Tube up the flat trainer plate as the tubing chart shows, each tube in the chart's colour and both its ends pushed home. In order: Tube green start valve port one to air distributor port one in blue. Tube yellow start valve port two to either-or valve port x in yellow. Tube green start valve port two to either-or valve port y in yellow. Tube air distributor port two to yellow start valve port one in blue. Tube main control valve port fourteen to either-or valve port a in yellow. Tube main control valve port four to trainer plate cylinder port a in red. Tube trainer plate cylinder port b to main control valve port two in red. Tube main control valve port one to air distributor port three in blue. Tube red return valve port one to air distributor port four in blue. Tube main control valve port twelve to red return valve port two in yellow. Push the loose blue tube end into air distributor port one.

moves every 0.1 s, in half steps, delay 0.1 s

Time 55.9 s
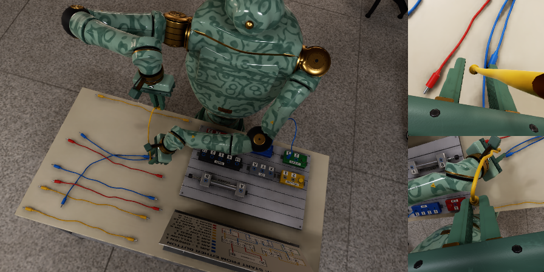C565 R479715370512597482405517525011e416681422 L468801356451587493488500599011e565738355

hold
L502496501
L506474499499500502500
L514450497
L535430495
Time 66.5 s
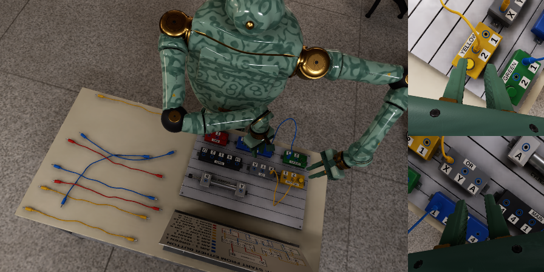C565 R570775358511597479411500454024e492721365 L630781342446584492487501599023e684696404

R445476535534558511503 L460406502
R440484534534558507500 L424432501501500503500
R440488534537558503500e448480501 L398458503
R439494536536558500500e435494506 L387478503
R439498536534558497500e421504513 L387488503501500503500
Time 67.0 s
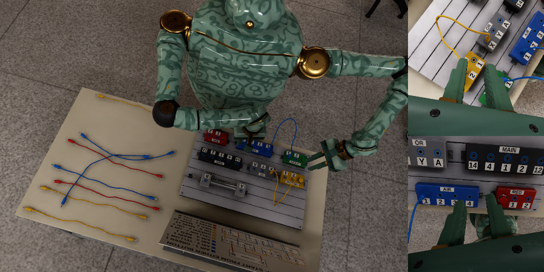C565 R556770366500600505400500503027e483712364 L615763343446584492487501599023e684694403

R439500536534560492500e408514522 L387496503
R441502537533560487500e396526535 L386500504501500503500
R439504536530558484500e388534550 L386502504
R438504538530558481503 L387504505501498503508
R440506539527558478500 L388504504
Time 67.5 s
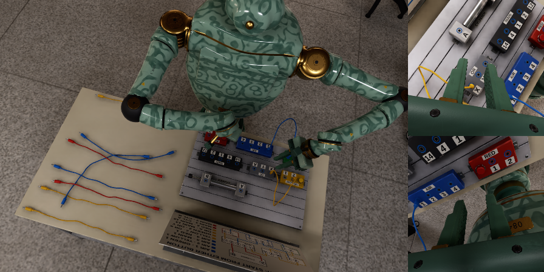C565 R537770376524592531420500560028e450719376 L581763342445583493487500599028e674712374

R441508537524558475500 L388504504502500501513e422550405
R441510537521556473500 L388504504
R441508537515556471500 L393504504499500502514
R441508537511558469500 L403506504499498502500
R444508536510556468500 L417504504499498502513
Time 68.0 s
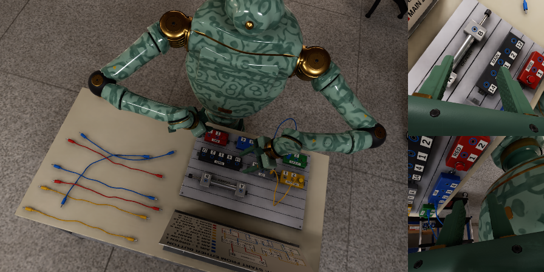C565 R522772385559577526459500591030e425727403 L553764342444583493487499599058e655723354

R449508533508550471500 L439502504
R456508528504540476500 L462502503500500500500
R463506523500526486500 L483500500
R470504519499512494500 L497500498
R483502510
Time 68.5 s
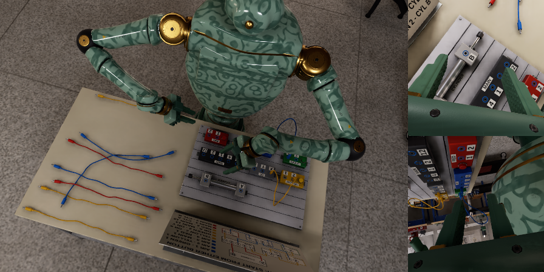C565 R507775394581559498502500600030e413719443 L538765342444582493486499599071e640727345

R495502504501500498500
R500500500
hold
hold
hold
R502500501
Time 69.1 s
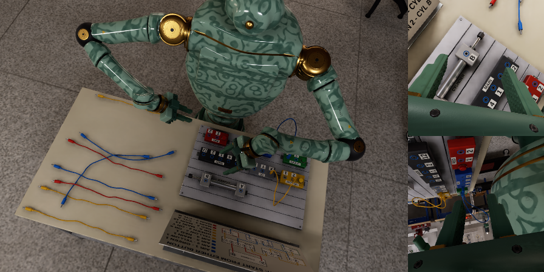C565 R506775395581558498502500600030e412719443 L538765342444582492486500599071e640727346

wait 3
B496498500
B487493500
B477488500
B472485500
B472485500
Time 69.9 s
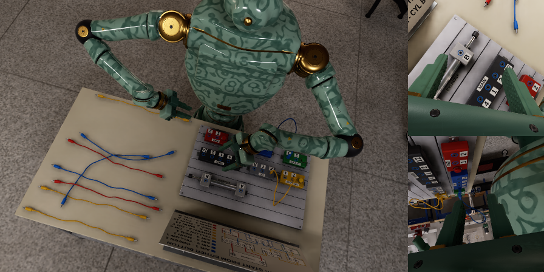C565 R505775400581558498502500600030e411719449 L536765347444582493486499599071e639727352

B479489500
B490494500
hold
hold
hold
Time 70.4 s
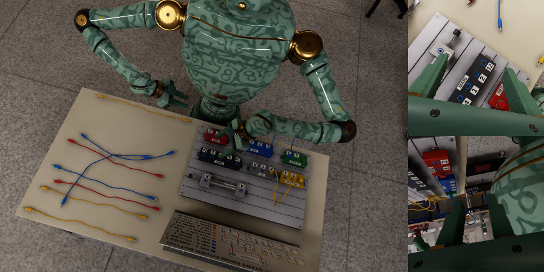C565 R502775411581558498502500600030e408719459 L534765358444582492486500599071e636727361

hold
R499520504 L501498503
R499542504 L500496500
R499564504500502500500 L499494502500502500500
R498578503 L498492503
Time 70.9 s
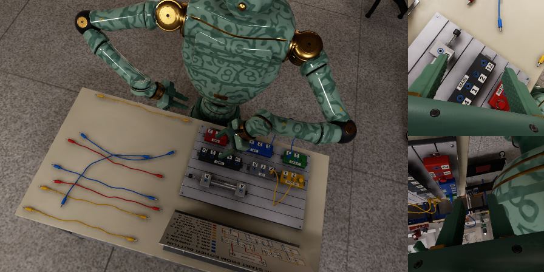C565 R502781411581558498502500600030e409723459 L534764358444582493486500599071e636726361

R499578502498502499500 L498494503
R500572500 L499494504499502502500
R500554500500502500500
R499536502 L501496503
R499518502
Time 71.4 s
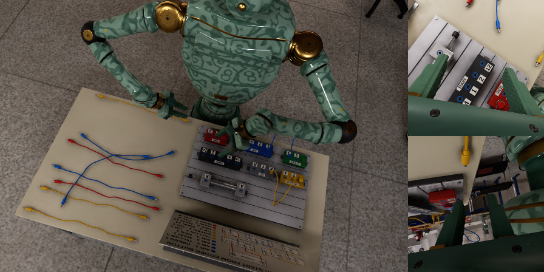C565 R502799412582557497504500600030e412731457 L533763358443582493488500599071e636726361

hold
R500500500
L500500500
hold
Le500478493
Le501458488
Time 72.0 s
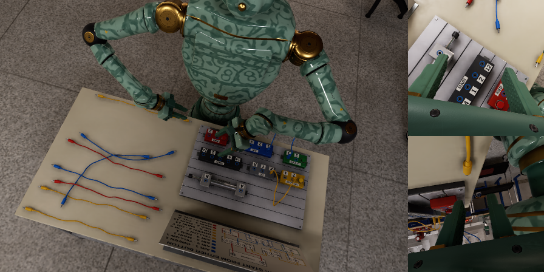C565 R502802412582557497504500600030e412732456 L533763359443582493488500599071e636724360

Le501452488
Le498450489
L502500501e497454491
Le501474496
hold
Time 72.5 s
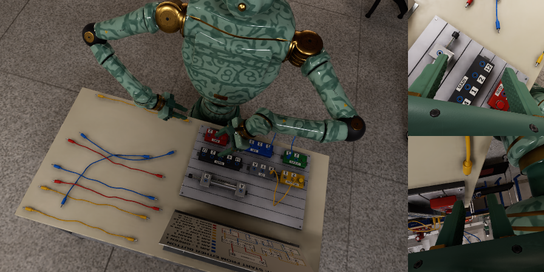C565 R502802412582557497504500600030e412732456 L533763359443582493488500599071e636714358

hold
R501514498
R502532497
R502544497
R501546498
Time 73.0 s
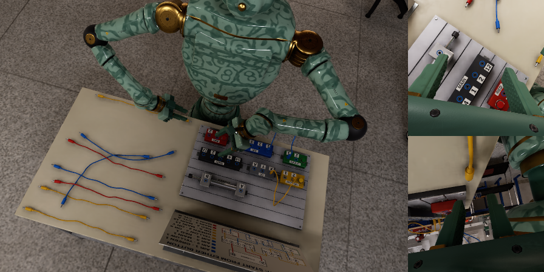C565 R502807411582557497504500600030e414736455 L533763359443582493488500599071e636713358

R502534501
R500520500
R499510502
R499502502500500500471
hold
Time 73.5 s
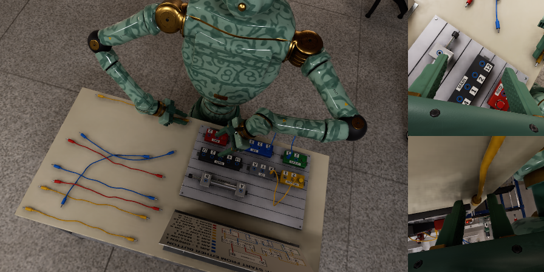C565 R502813411582557497504500600030e416739455 L533763359443582493488500599071e636713358

hold
hold
R500496500
R495480497
R488460492501498503500
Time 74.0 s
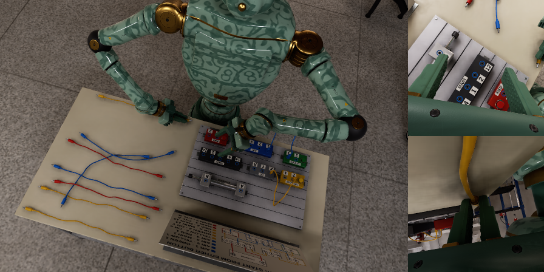C565 R502813411582557497504500600011e415738455 L533763359443582493488500599071e636713358

R482436483500486510500
R479416474500470522500
R477408463497456529500
R477406453493444534500
R481406443488438538500
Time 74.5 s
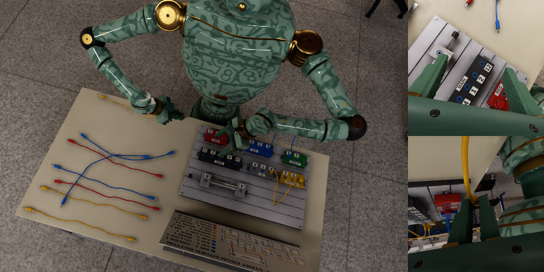C565 R497794405572568511484501599010e412729448 L533763359443582493488500599071e636713358

R486406435484434538500 L499500502
R488406429478430539500 L486500510
R488408426472426537500 L469500517
R488406429466422532500 L452504528
R485402434461420529500 L439510536
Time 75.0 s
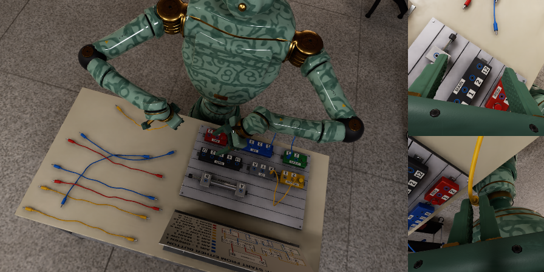C565 R493768387529591529428501569010e420716416 L529763360443582493488500599071e632713356

R477398448455422523500 L435518538
R473396465455426516500 L435526538
R466398486459446511500 L439538536
R462402503466470508500 L447550532
R461412515481486504500 L457560524500500500500
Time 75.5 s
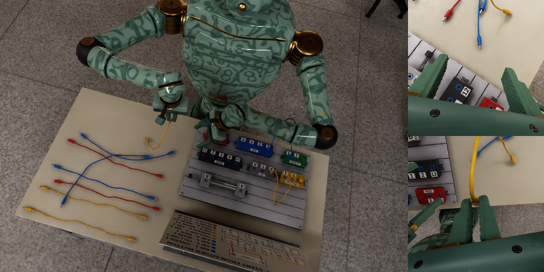C565 R487740374501600498400501508010e423696410 L512770369443582493488500599071e611720352

R464422521493496500500 L469568517
R467432523e486468539 L482566512
R470442526 L491560506
R475454522 L496548502
R483466518 L499532502
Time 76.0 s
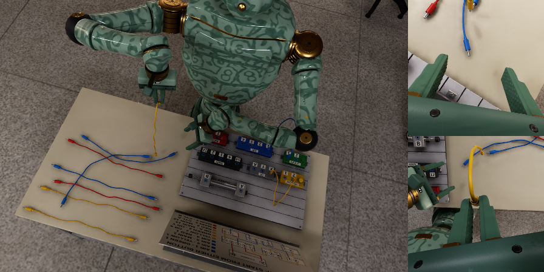C565 R476718380500599487400501502010e417685424 L504789373443582493488500599071e603735356

R490482510502500501500 L502516501
hold
hold
hold
hold
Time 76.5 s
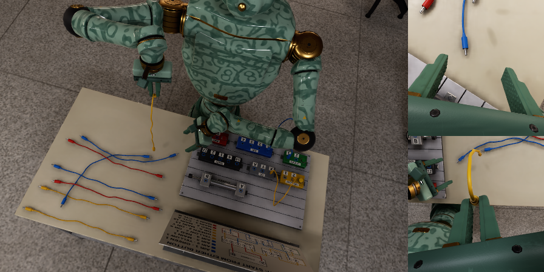C565 R474714382500599488400500502010e416683425 L504792373443582493488500599071e603736357

hold
hold
hold
hold
hold
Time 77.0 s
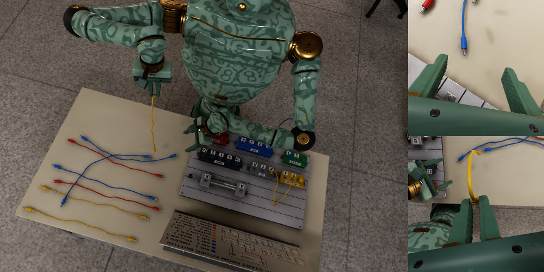C565 R474715382500599488400500502010e416683425 L504792373443582493488500599071e603736357

hold
hold
hold
hold
hold
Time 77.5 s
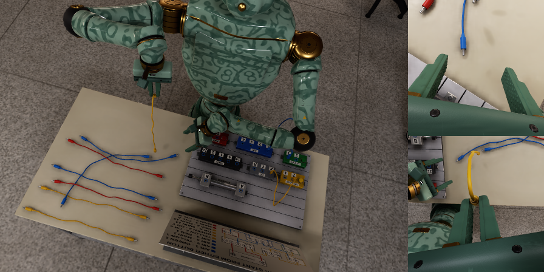C565 R474715382500599488400500502010e416683425 L504792373443582493488500599071e603736357

hold
hold
hold
hold
hold
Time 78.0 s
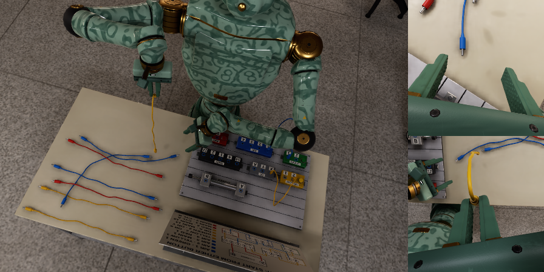C565 R474715382500599488400500502010e416683425 L504792373443582493488500599071e603736357

hold
hold
hold
hold
hold
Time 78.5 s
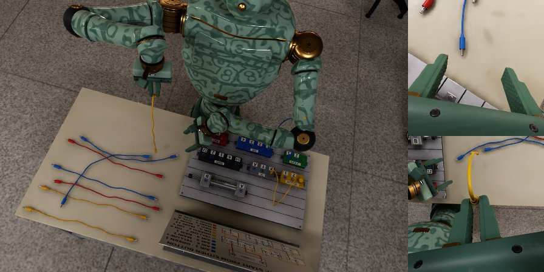C565 R474715382500599488400500502010e416683425 L504792373443582493488500599071e603736357

L497500501500500500517
L479506495499500497500
L459514489
L438520484499500497500
L425522482501500496500
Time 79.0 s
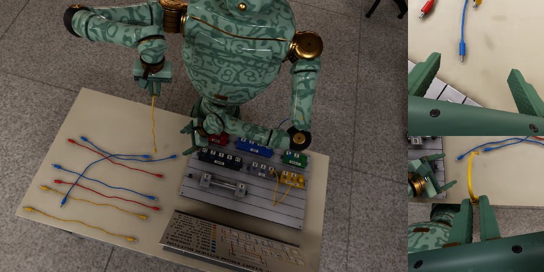C565 R474715382500599488400500502010e416683425 L497795371445583493488500599088e594737358

L420520482501500496500
L420516482501500496500
L424512484501498496500
L430506489499498497461e426490527
L447502493499500497500
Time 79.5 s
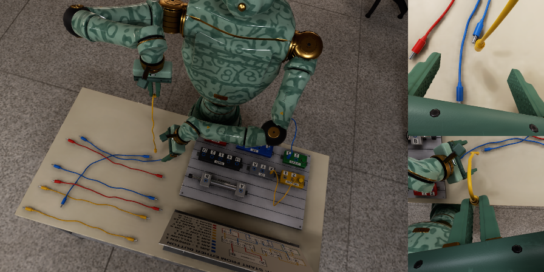C565 R474714382500599488400500502010e416683425 L478800366448585494488500599088e576737362

R502498501 L463500497499500497500
L481500499
hold
hold
hold
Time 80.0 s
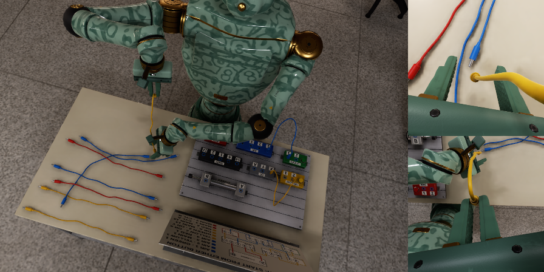C565 R474714382500599488400500502010e416683425 L469800365450586494488500599049e566735367

hold
hold
hold
hold
L504500501501500496483
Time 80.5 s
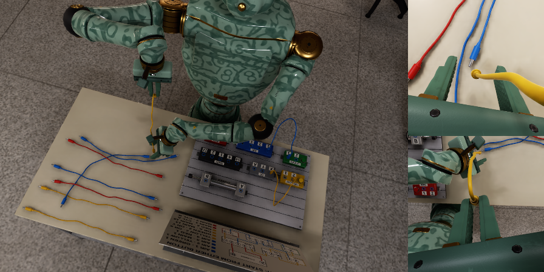C565 R474714382500599488400500502010e416683425 L469800365450586494487500599049e566735367

L509500501501500491460
L508500503500500493467
L503500502
hold
R502500501 L500494500
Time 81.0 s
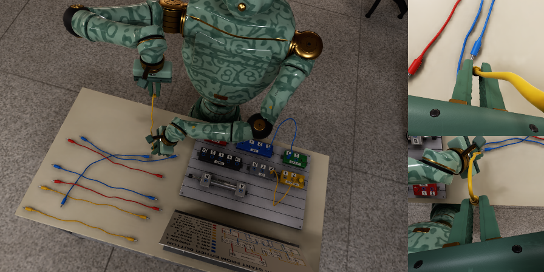C565 R474714382500599488400500502010e416683425 L470800365454589494487500599010e565734367

R504508501497500501500 L504474501
R511518498494498501500 L514450500
R527530492491484499500 L537428499
R543538486489470498500 L563416500
R560540480488466499500 L584422497
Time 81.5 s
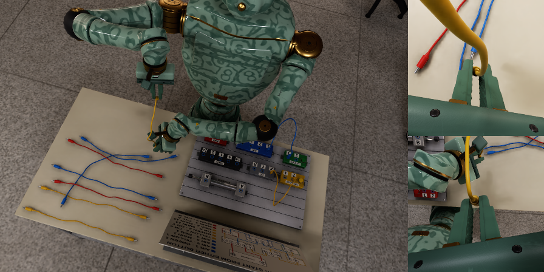C565 R478720381501599483400500493010e417688421 L476788365454588493487501599010e574726359

R572538479489466498500 L600434496e594452455
R578538478491468496500 L610446495500500500500e603456464
R580536475491470496500e542544434 L613456497
R583536474491472496500e551548433 L616464497
R586536474491476496500e556548436 L620470495
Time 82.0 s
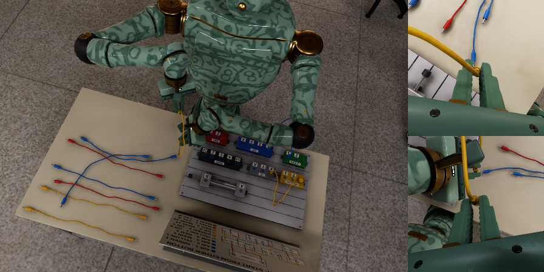C565 R496730375508597477406500466010e425697408 L501772365453588493487501599010e596717351

R586536474493476495500e558548443 L622476496
R586536474493476495500e561552450 L622480496
R586536474492476494500e564556456 L622486496
R587538472492476494500e568560461 L622490496500502500500
R587540472493476495500e570562468 L620494490
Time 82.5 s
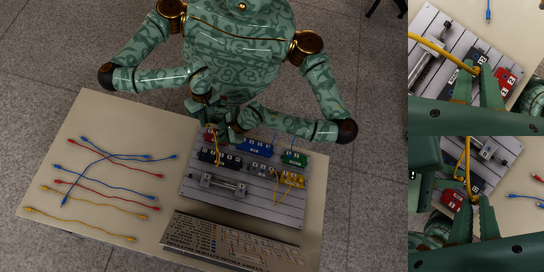C565 R522742367519594473418500442010e446714391 L538766364453588493487501599010e638711359

R587540472493478495500e572564476 L621498483
R585542471493478493500 L621502479
R584544473493478493500 L621506479
R581544473493478495500 L621510486
R581546473495476494500 L622514496
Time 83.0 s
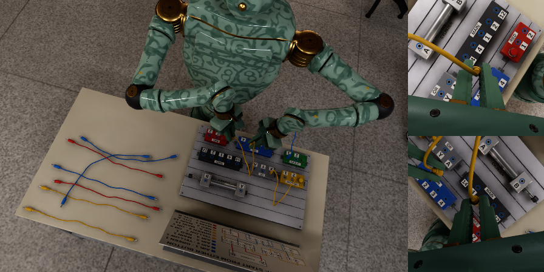C565 R546754360529592474433500426010e466730387 L571766360452588494488501599010e668707386

R581552473493476493500e570564511 L620520512
R581556473493474493500 L617528520
R581562473494474491500 L615536513
R580570472494476491500 L614544503
R574582473492484490500 L607556496e513494560
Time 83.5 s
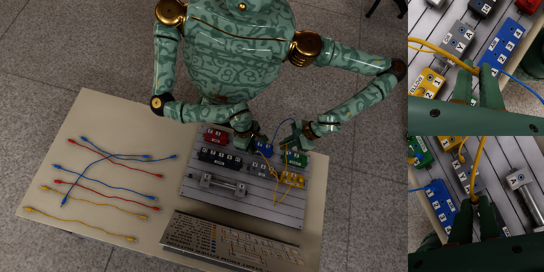C565 R567768353540589479451501413010e481742390 L600772364452587494488501599010e679703412

R565590476493494488500 L595568495500498500500
R547588484495500489500 L572572498
R531578490494502491500 L546570500
R513562495495502494500 L523554499
R503542499496500495500 L510536500
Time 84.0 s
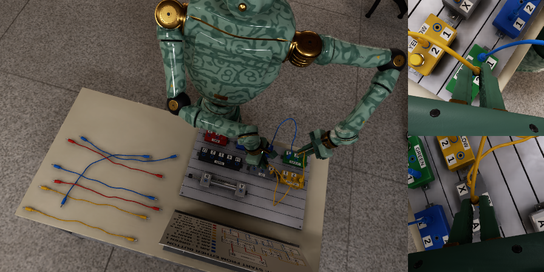C565 R584793348550584477458500409010e495753398 L623792363451587494487500599010e680703417

R499522502 L503520502
hold
hold
R498500499
hold
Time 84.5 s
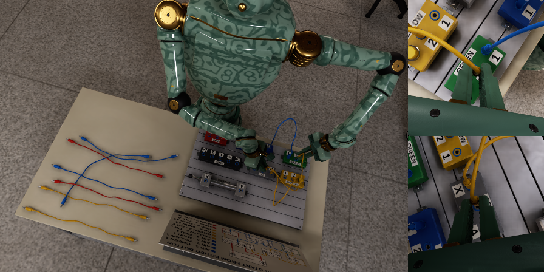C565 R584797348551583476458500409010e494755399 L624796364452587494487500599010e680703416

hold
hold
hold
hold
R501502503 L498502499
R498506506 L497508501
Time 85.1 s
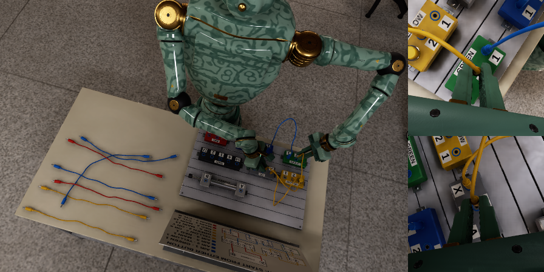C565 R584797348551583476458500409010e494755399 L624796363452587494487500599010e680704415

R497508508499500497500 L499510502499502502500
R498508506 L499510502
R499510502 L499510502
R500510500 L500510500
R500510500 L500510500
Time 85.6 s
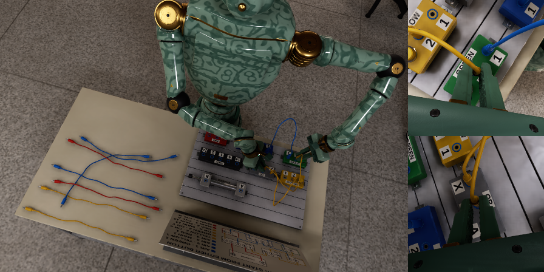C565 R584799349552582476458500409010e494756401 L624799364451587494488501599010e679704414

R500512500 L499510502
R500512500 L498512499
R500514500 L498514499
R500514500 L498514499
R500516500 L498514499
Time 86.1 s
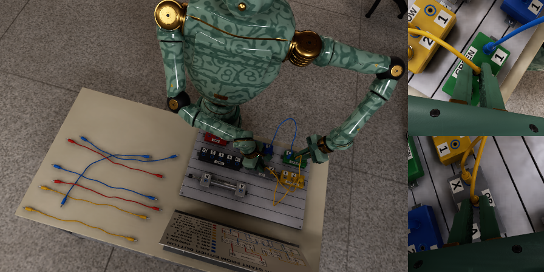C565 R583801349553582476458500409010e494757401 L624801364451587494488501599010e679705412

R500518500 L498516499
R500522500 L498518499
R500524500 L498516499
R501496498500500500500 L501500498
R501496498502500501500
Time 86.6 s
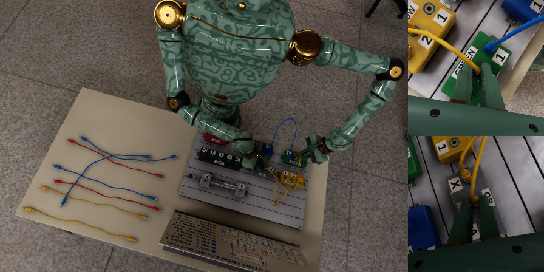C565 R583803349553581475458500409010e494757402 L624802364451587493488501599010e679705411

hold
hold
hold
hold
R500502500500502500500 L498506499
R500506500 L498510499
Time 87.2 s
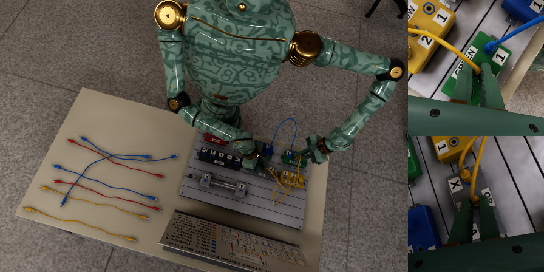C565 R583803349552582476458500409010e494757402 L624802364451587494488500599010e679705411

R500508500 L498512499
hold
hold
R501500498500500500500 L501502498
hold
hold
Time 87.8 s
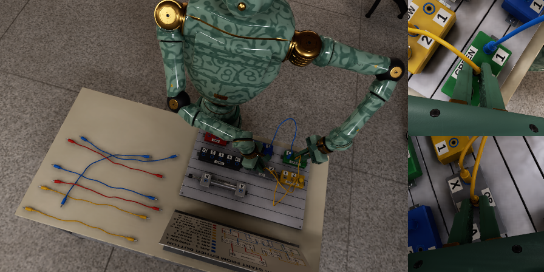C565 R583803349553581475457500410010e494757402 L624802364451587494488500599010e679705411

hold
R500500500 L500500500500500500500
hold
hold
hold
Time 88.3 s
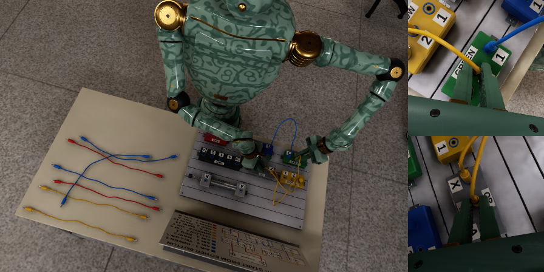C565 R583803349553581475457500410011e494757402 L624802364451587494488500599010e679705411

R500500500500500500513 L500500500500500500513
hold
hold
hold
R496494502 L502496501
R484480509502500501500 L512482501
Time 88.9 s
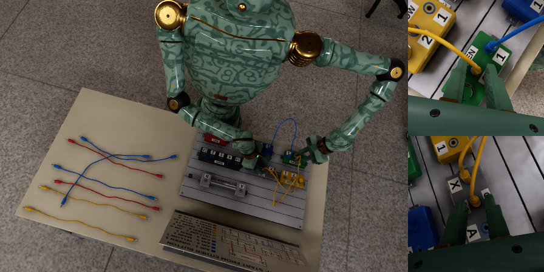C565 R584803349553581475457500410024e494757402 L624802364451587494488500599023e679705411

R471462514 L525464503
R455436520502498504500 L537438506
R440418527504498508500 L543416508
R422418529507500515500 L535402505
R408428529511500522500 L518396502501500503500
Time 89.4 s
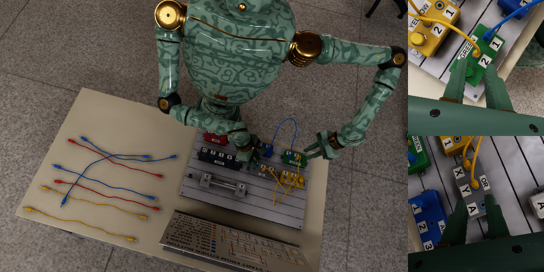C565 R574789353550583477458501409024e483756400 L632789365451587494488500599023e680700423

R397440527514500526500 L484400501
R389450524512500528500 L453410502501500503500e500492522
R385458523514498526500 L422434500501500503500
R382466524514498526500 L401460500501500503500
R378474523515500527500 L389478499502500504500
